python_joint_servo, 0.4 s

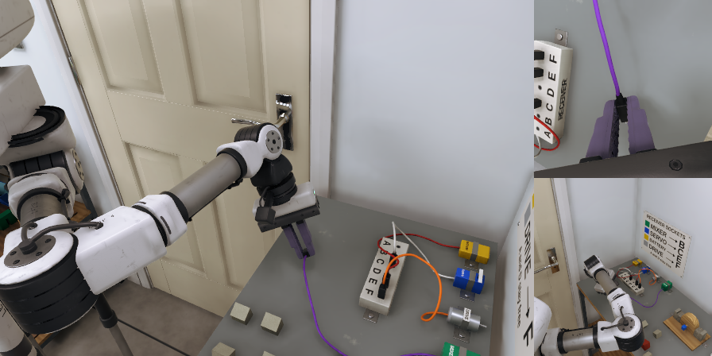R joints 72 99 -86 122 -103 89 148, 707 -128 64, 31 -25 -92, -94 7 -33, 11. Torso joints 579. Base. Camera 623 -641 608, 4 81 -59, 99 -9 -6
arm.servo_j([1.261, 1.731, -1.493, 2.137, -1.803, 1.551, 2.575])
arm.gripper.move(0.011)
torso.move(0.579)
base.move(0.000, 0.000, 0.000)

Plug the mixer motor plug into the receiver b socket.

arm.servo_j([1.157, 1.812, -1.577, 2.116, -1.966, 1.548, 2.460])
arm.gripper.move(0.000)
